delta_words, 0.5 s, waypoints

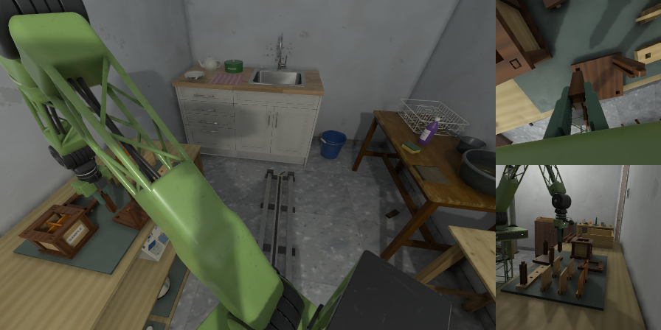R -555 631 530, 0 100 1, 32 -1 95, 21. Base. Camera 767, 0 64 76, 100 0 0

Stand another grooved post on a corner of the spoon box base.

R down 26 near 1 tipaway 0 close 21 B500500500
